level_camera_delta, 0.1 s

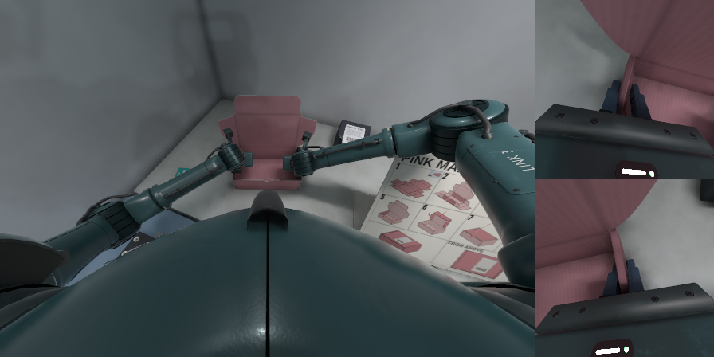R 113 541 441, 6 78 63, 100 -6 -3, 12. L -110 534 447, -6 79 61, 100 4 4, 21. Base. Head 0 56. Camera 567, 0 83 56, 100 0 0

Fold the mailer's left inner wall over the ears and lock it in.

R505516501505501497497 L499512501499498502496 B500500500
